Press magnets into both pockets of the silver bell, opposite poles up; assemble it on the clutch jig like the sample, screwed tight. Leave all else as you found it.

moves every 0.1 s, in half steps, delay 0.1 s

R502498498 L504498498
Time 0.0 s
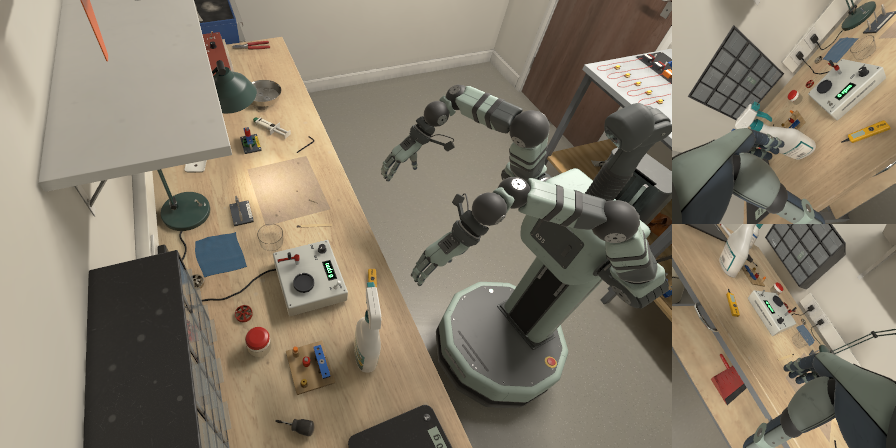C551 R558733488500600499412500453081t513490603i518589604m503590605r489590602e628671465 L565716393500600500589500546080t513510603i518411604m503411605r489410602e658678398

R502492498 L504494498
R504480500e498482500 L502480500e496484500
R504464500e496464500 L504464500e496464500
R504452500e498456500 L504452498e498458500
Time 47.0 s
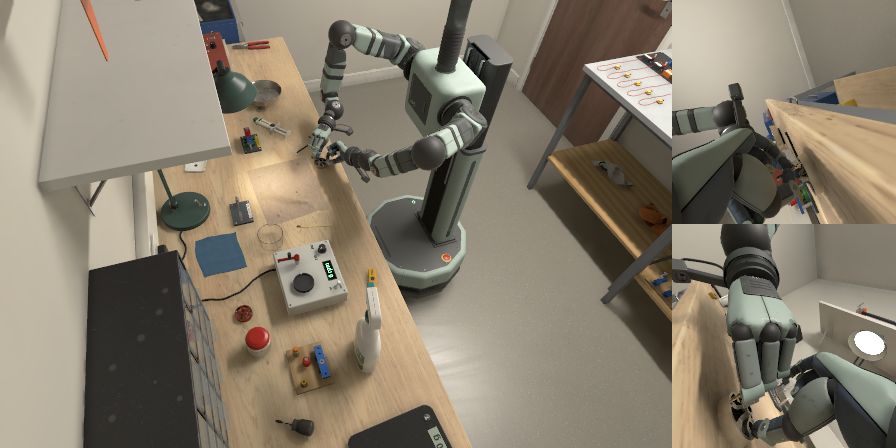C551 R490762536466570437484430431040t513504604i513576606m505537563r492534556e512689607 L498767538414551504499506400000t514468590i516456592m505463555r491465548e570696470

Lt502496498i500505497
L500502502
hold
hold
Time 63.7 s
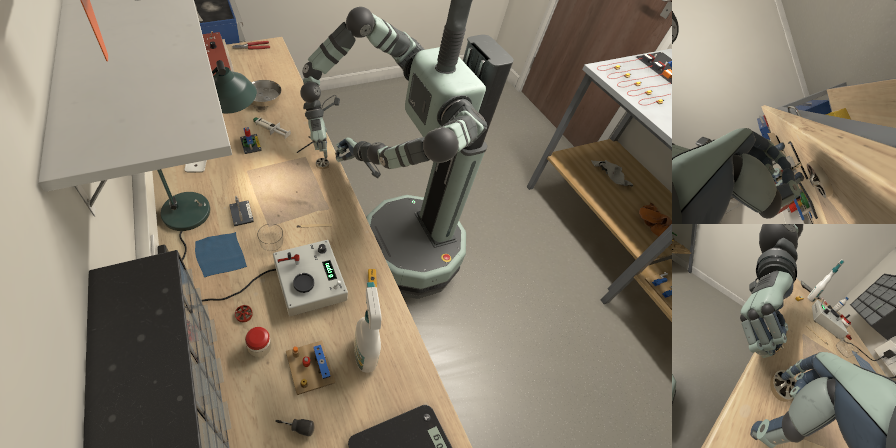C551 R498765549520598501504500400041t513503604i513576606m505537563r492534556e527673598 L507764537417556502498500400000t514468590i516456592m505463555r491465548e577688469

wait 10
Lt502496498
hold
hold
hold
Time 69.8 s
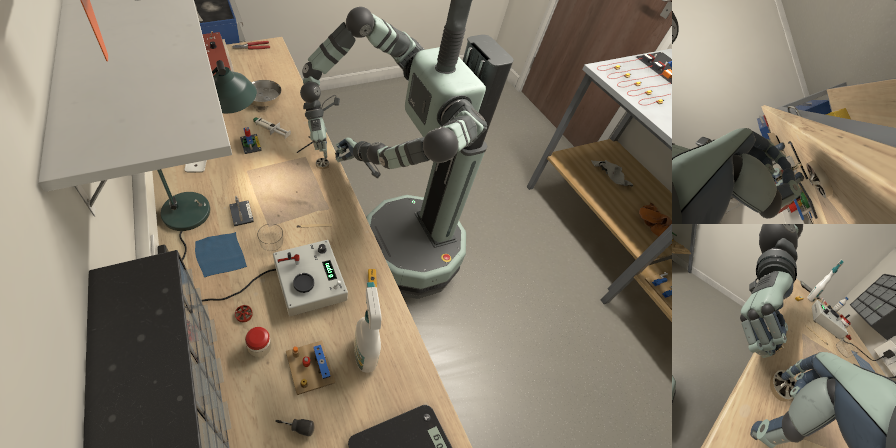C551 R498765549520598501504500400041t513503604i513576606m505537563r492534556e527673598 L507764537417556502498500400000t514468591i516456592m505463555r491465548e577688469

hold
hold
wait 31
R502488502
R502480500498502500500
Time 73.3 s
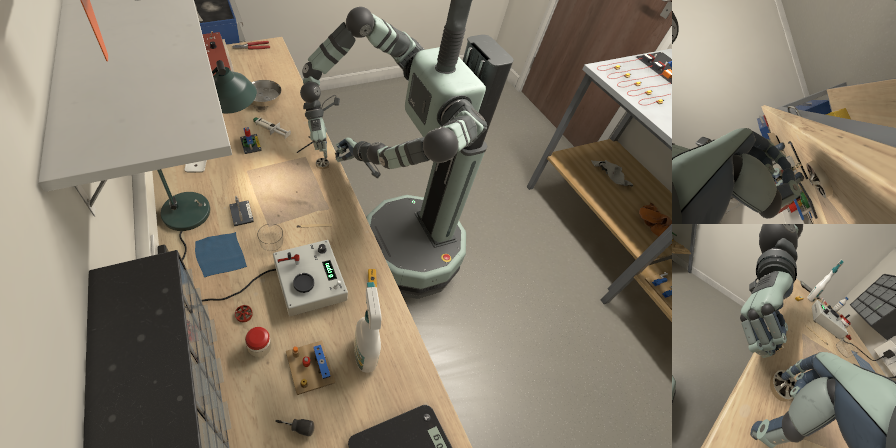C551 R498765549520598501504500400041t513503604i513576606m505537563r492534556e527673598 L507764537417556502498500400000t514468591i516456592m505463555r491465548e577688469

R500480498492506503500
R499484494481512508500
R493490489470520513500
R492496485464524518500
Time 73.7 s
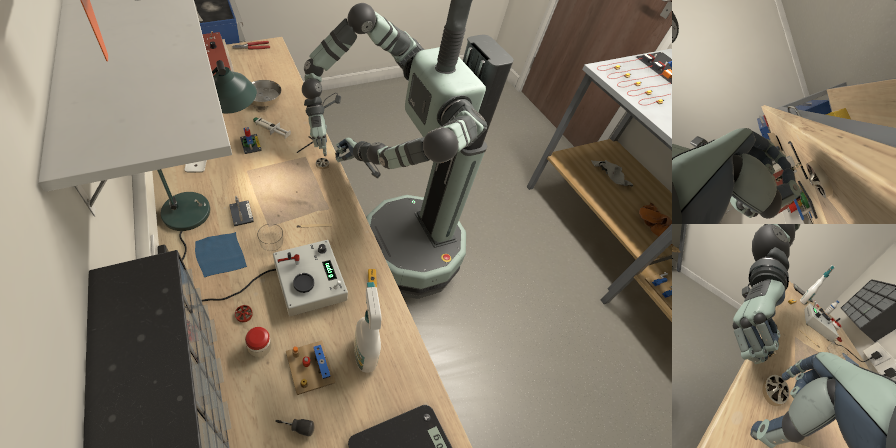C551 R498761547517598493500493400041t513503604i513576606m505537563r492534556e528671600 L507764537417556502498500400000t514468591i516456592m505463555r491465548e577688469

R492500483461524521500
R494500483461524523500
R494500481461524523500 L498502504
R492500481461522525500 L493504507
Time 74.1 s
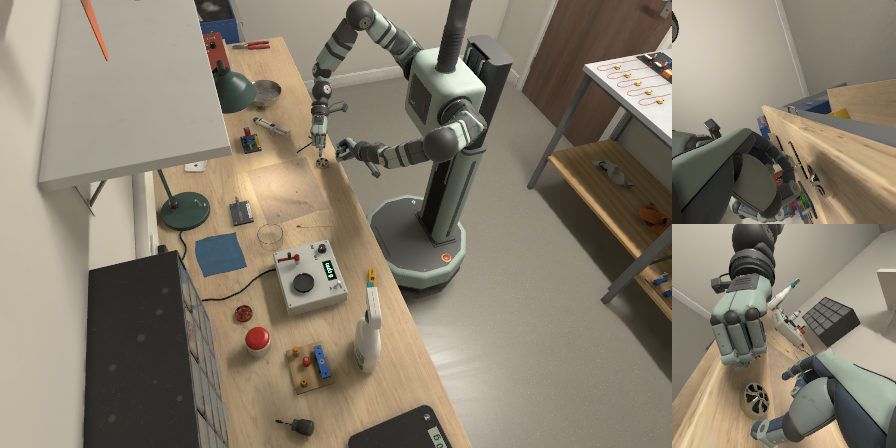C551 R495760542499593464485464408041t513503604i513576606m505537563r492534556e526671603 L507763537417556502498500400000t514468591i516456592m505463555r491465548e577688469

R492500481462520528500 L491506511
R492502481467518526500 L489506511498500498500
R496504485475514521500 L489506509t501496498
R497506492482510516500 L493504507
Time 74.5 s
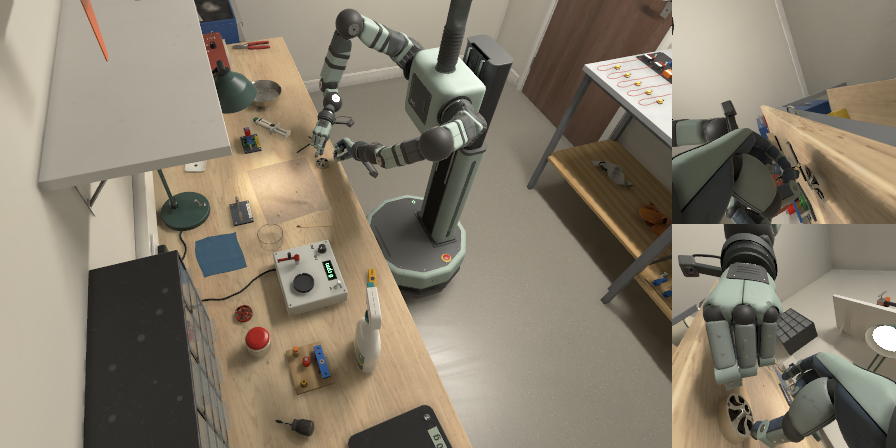C551 R492760537474577442482437424041t513503604i513576606m505537563r492534556e517681606 L505765538418557502498500400000t514468591i516456592m505463555r491465548e574688471

R500506496491506509500 L498502504
R502508500498502504500
R502506500
hold
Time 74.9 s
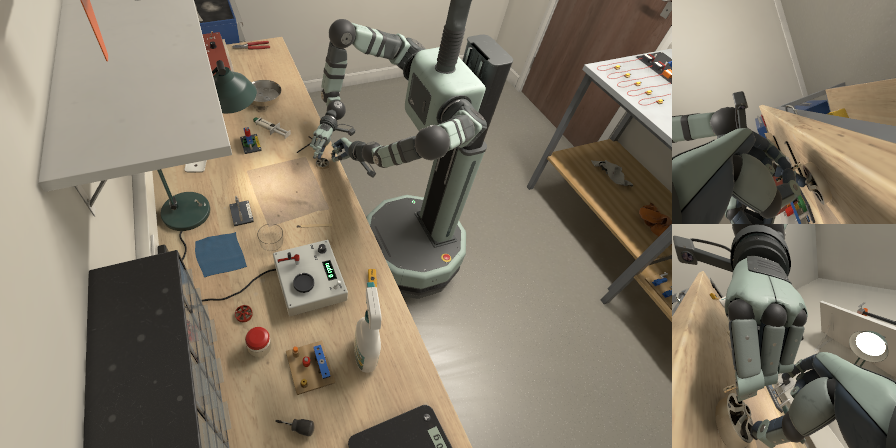C551 R491762536466570438483430430041t513503604i513576606m505537563r492534556e513688607 L503766539418557501498500400000t514468591i516456592m505463555r491465548e572689472

hold
hold
hold
hold
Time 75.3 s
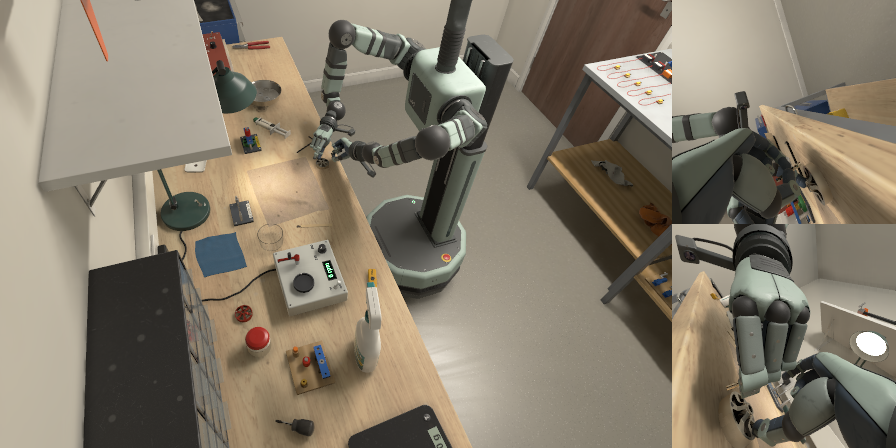C551 R491762536466570438483430430039t512505604i513576606m505537563r492534556e513689607 L503766539418557501498500400000t514468591i516456592m505463555r491465548e572689472

Rt500497500
R502502500
hold
R502504502t501496500
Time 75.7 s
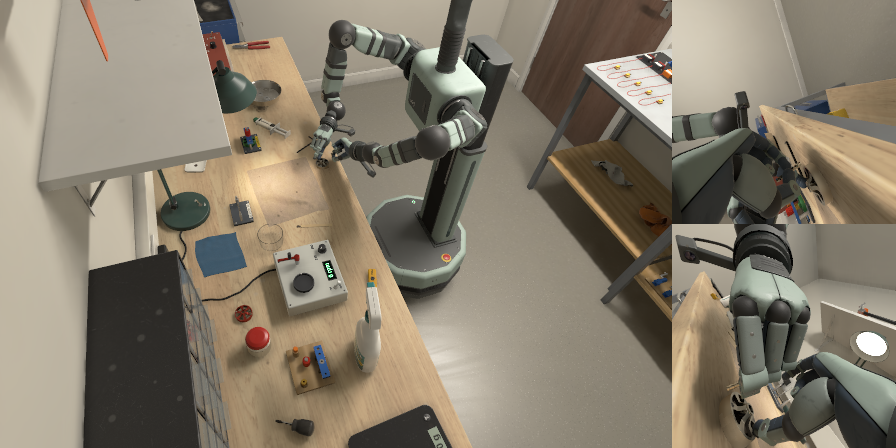C551 R491762536466570438484430430039t512505605i513576606m505537563r492534556e513689607 L503766539418557501498500400000t514468591i516456592m505463555r491465548e572689472

R502506502
hold
R502500502t502494500
R500498500
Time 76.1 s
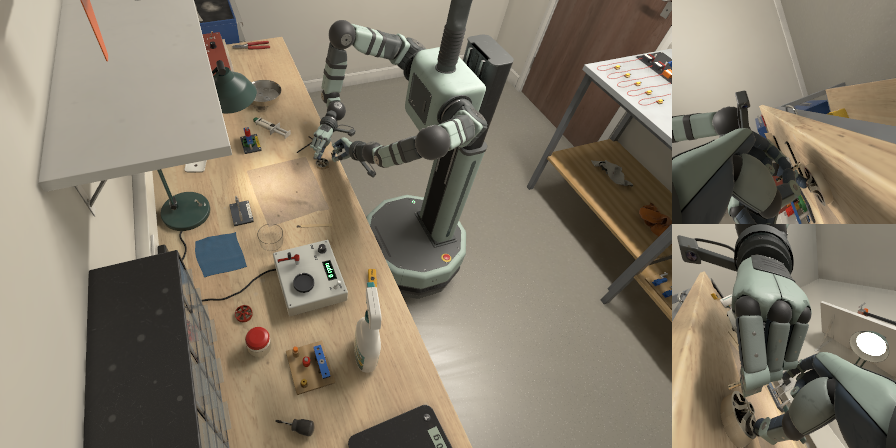C551 R492762536466570438484430430038t512506605i513576606m505537563r492534556e512689607 L503766539418557501498500400000t514468591i516456592m505463555r491465548e572689472

Rt502493499
hold
Rt501494499
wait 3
R502504502t500494499
hold
R502506502
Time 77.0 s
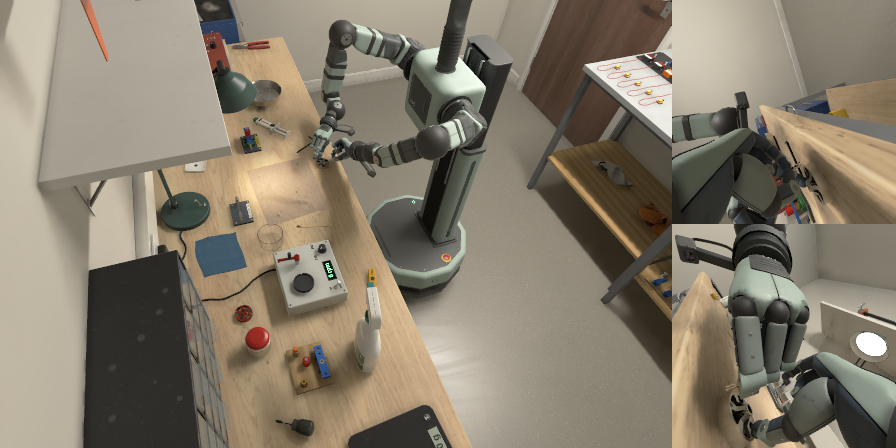C551 R491762536466570438484430430040t513504604i513576606m505537563r492534556e513689607 L503766539418557501498500400000t514468591i516456592m505463555r491465548e572689472

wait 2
Rt501494500
hold
Rt502494500
Rt502494499
hold
R502504500 L498500500500500504500
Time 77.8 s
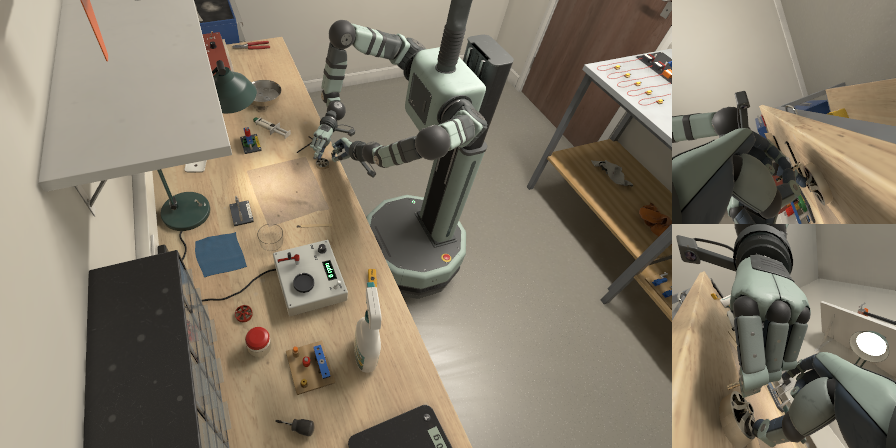C551 R491762536466570438484430430039t513505604i513576606m505537563r492534556e512689607 L503766539418557501498500400000t514468591i516456592m505463555r491465548e572689472

L492502497499500508500
Rt502495500 L486504496501500510500
L486506496501500512500
Rt502496500 L490504497
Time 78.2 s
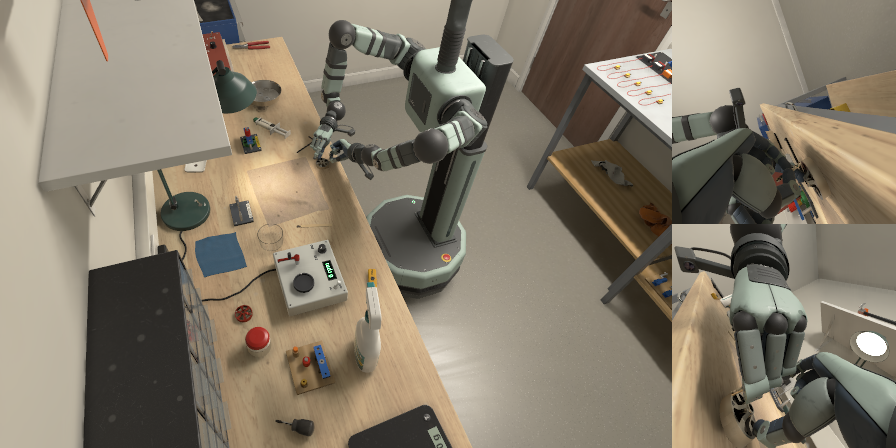C551 R491762536466570438484430430039t512504604i513576606m505537563r492534556e512689607 L501766539415552502498500400000t514468591i516456592m505463555r491465548e571691471

L494502499500500504500
Rt503496499 L496502502
L498502502
hold
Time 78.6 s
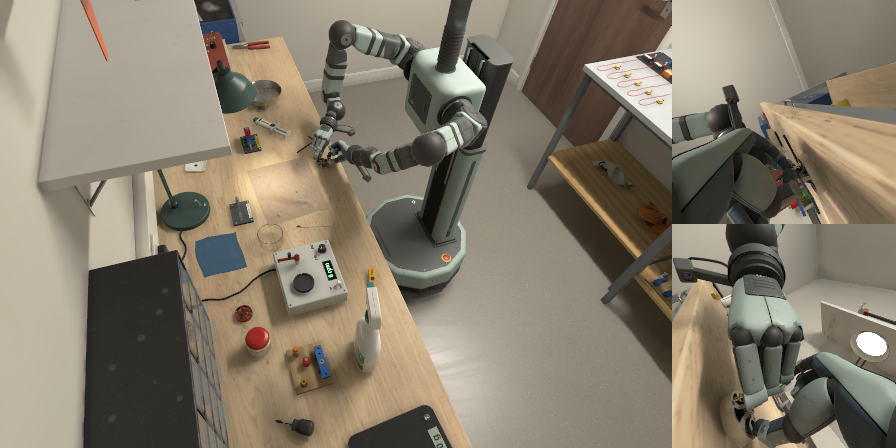C551 R491763536466571438484430430039t513505603i513576606m505537563r492534556e512689607 L499767538413549501498499400000t514468591i516456592m505463555r491465548e570694471

Rt502497500 L500500502
Rt503498500
L500500500
hold
hold
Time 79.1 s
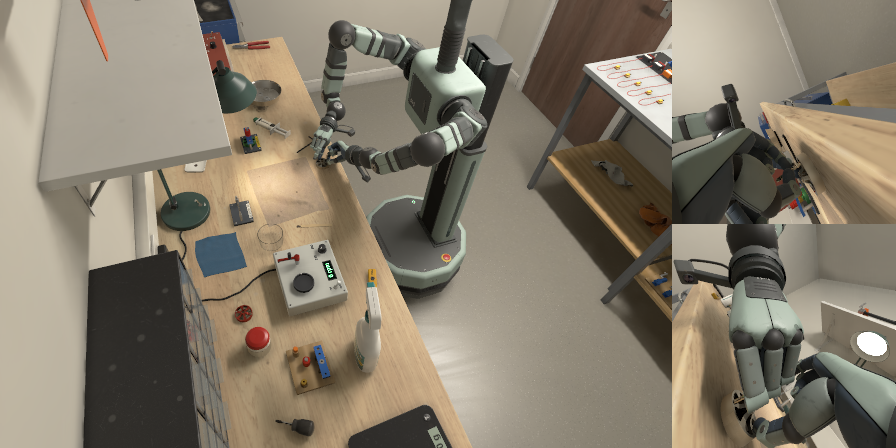C551 R491763536466571438484430430038t514505603i513576606m505537563r492534556e512689607 L499767538413549501498499400000t514468591i516456592m505463555r491465548e570694471

L500500502
hold
Rt502498500 L500500500
hold
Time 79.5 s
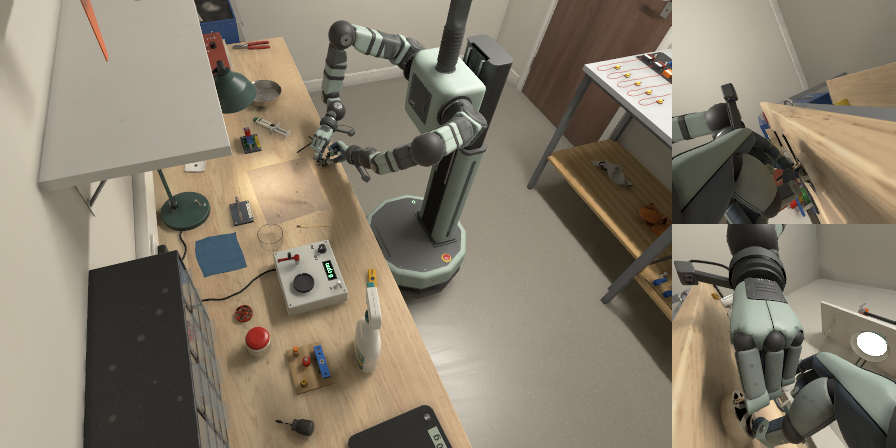C551 R491763536466570438484430430038t514505603i513576606m505537563r492534556e512689607 L499768538413549501498499400000t514468591i516456592m505463555r491465548e569694471

hold
Rt502498500
L502500502
Rt502499501
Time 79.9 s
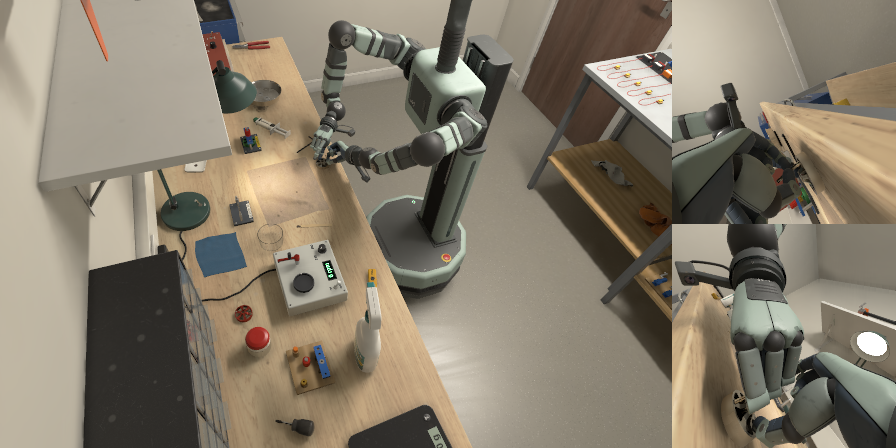C551 R491763536466570438484430430038t515506603i513576606m505537563r492534556e512689607 L499768538413549501498499400000t514468591i516456592m505463555r491465548e569694471

hold
Rt501499500
hold
Rt501498500
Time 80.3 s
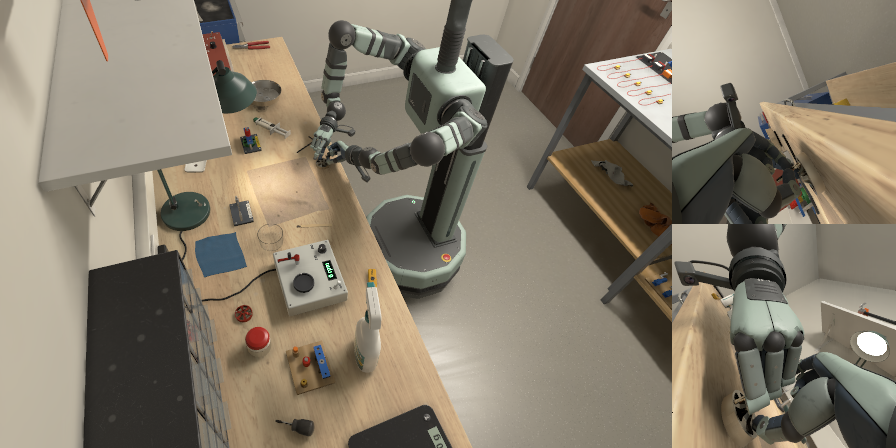C551 R492763536466571438484430430037t515507604i513576606m505537563r492534556e512689607 L499768538413549501498499400000t514468590i516456592m505463555r491465548e569694471

hold
Rt501497501
hold
Rt500496500
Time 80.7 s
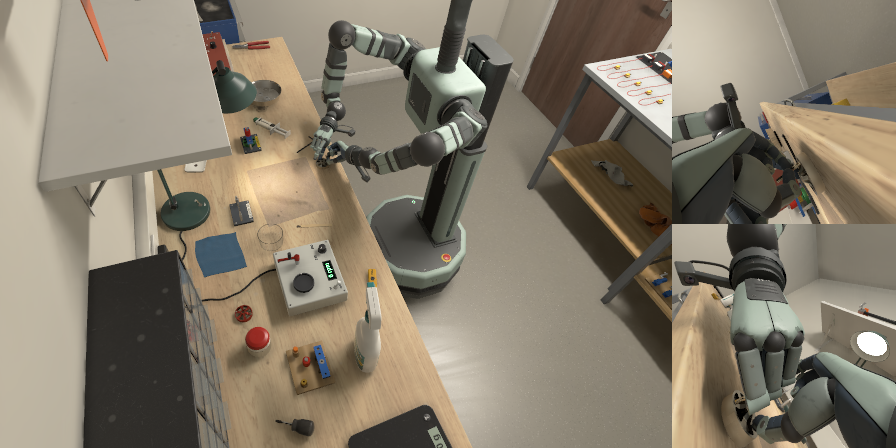C551 R492763536466570438484430430037t515507604i513576606m505537563r492534556e512689607 L499768538413549501498499400000t514468590i516456592m505463555r491465548e569694471

hold
Rt500495500
L502502500500500502500
L502502500501500506500
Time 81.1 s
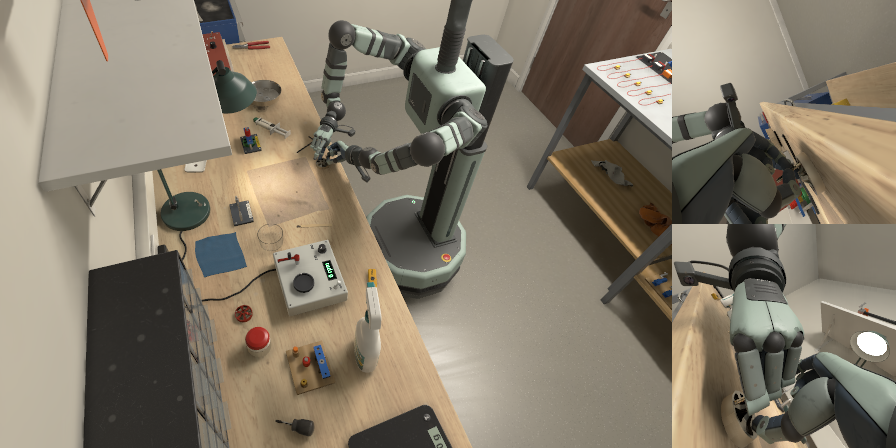C551 R492763536466570438484430430037t515507604i513576606m505537563r492534556e512689607 L499768538413549501498499400000t514468590i516456592m505463555r491465548e569694471

Rt499494500 L504500500501500510500
L504500498501500510500
Rt499494500 L502502500501500510500
Rt499493500 L502502502501500510500
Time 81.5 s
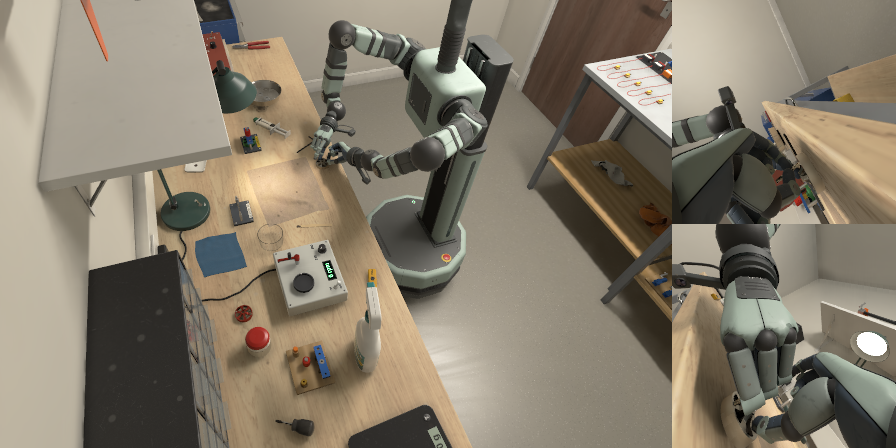C551 R492763536466570438483430430037t515506604i513576606m505537563r492534556e512689607 L499768538410543502498500400000t514468590i516456592m505463555r491465548e570697469

L504502502499500508500
L504500500
Rt499492499
L500502502
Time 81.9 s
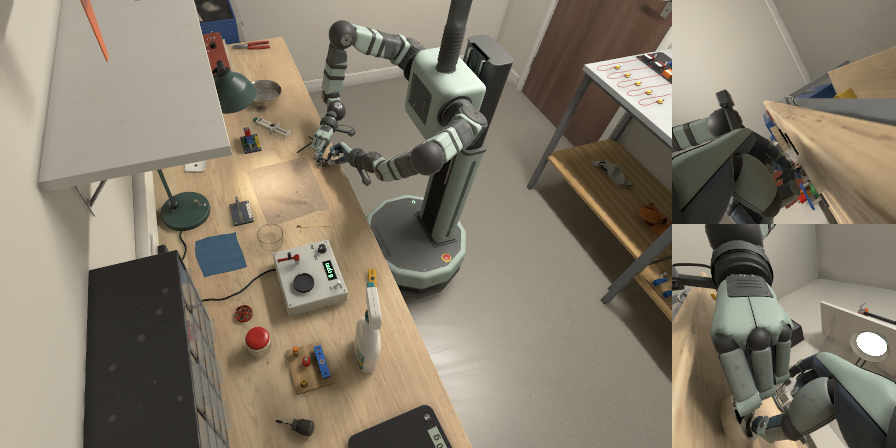C551 R492762535466570438483430430037t515506605i513576606m505537563r492534556e512689607 L500768538408539502498499400000t514468590i516456592m505463555r491465548e570700469

Rt498491499
hold
hold
hold
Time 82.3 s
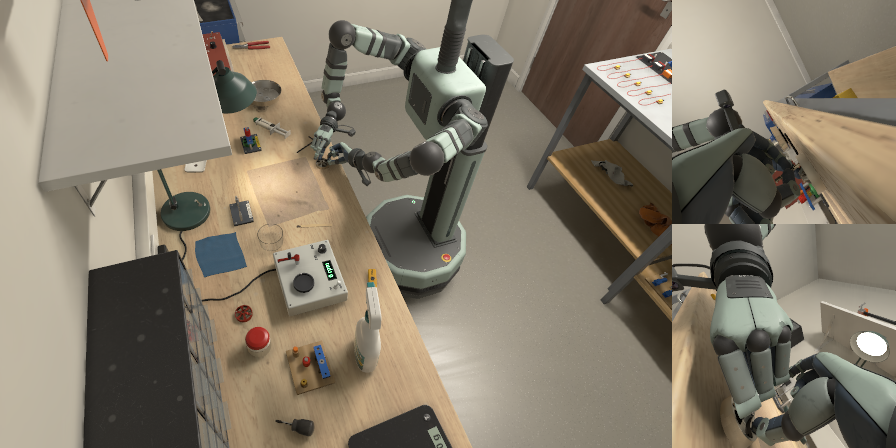C551 R492762535466570438483430430038t514505604i513576606m505537563r492534556e512689606 L499768538408539502498499400000t514468590i516456592m505463555r491465548e570700469

Rt499492499
hold
hold
Rt500492499
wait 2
Rt501493500
hold
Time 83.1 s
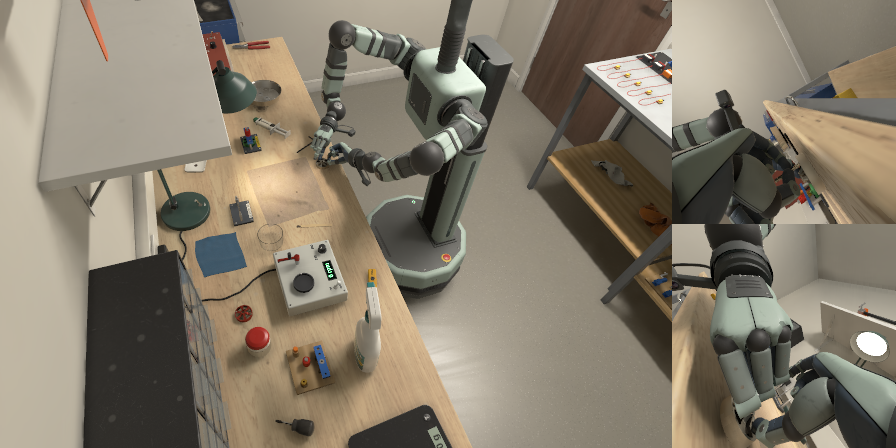C551 R492762535466570438484430430039t514505604i513576606m505537563r492534556e512689606 L499768538408539502498499400000t514468590i516456592m505463555r491465548e570700469

Rt502494499
Rt501494499
hold
Rt502494499
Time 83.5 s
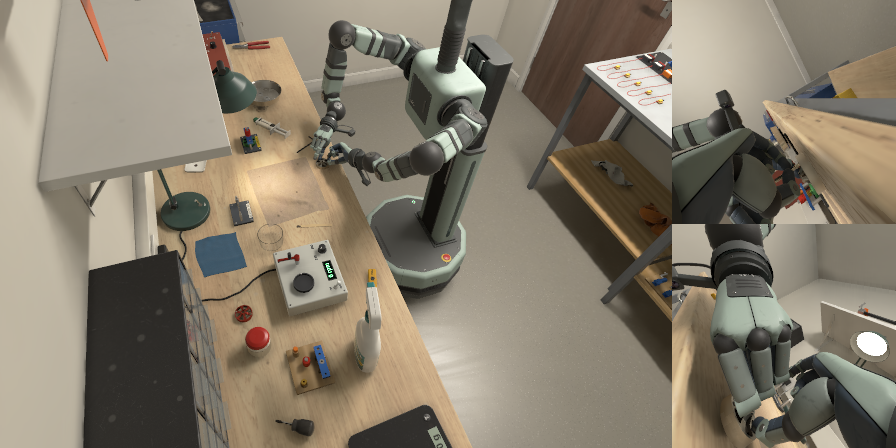C551 R491763535466570438484430430038t515505603i513576606m505537563r492534556e512689607 L499768538408539502498499400000t514468590i516456592m505463555r491465548e570700469

Rt501494499
Rt502495499
hold
hold
hold
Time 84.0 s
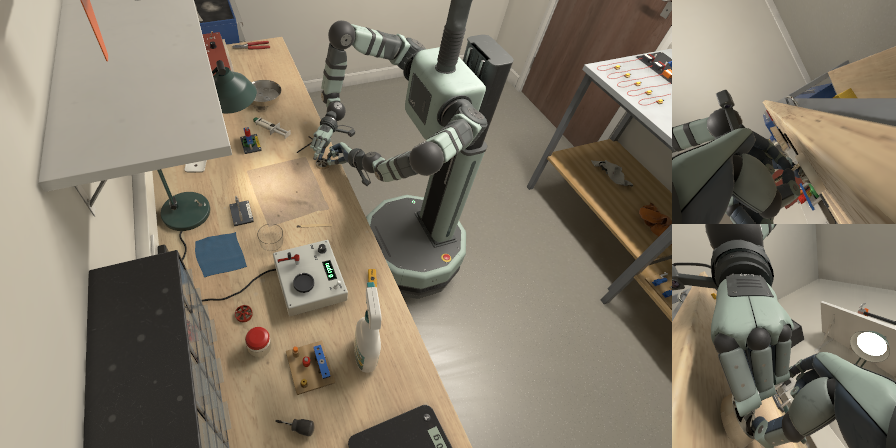C551 R491763536466570438484430430039t516505603i513576606m505537563r492534556e512689607 L499768538408539502498499400000t514468590i516456592m505463555r491465548e570700469

hold
hold
hold
hold
Lt502496498i501504497
